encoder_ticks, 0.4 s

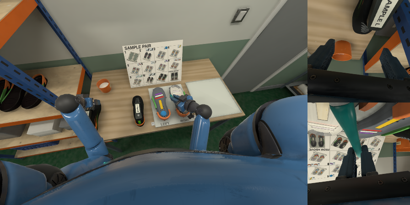R joints 21 -20 138 41 -74 -51, 445 -206 105, 77 38 -52, -51 85 -14, 15. L joints 13 5 139 0 -112 -14, 473 309 144, 51 12 -85, -3 99 13, 94. Torso joints 643. Base. Head -10 60. Camera 96 -12 702, 49 -9 -87, -18 -98 0
2287,1817,3622,2511,1204,1463,15,2199,2107,3627,2047,770,1891,94,643,0,0,2048,1932,2732

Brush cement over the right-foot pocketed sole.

2292,1821,3620,2520,1195,1452,0,2199,2107,3627,2047,770,1891,94,643,0,0,2048,1931,2731
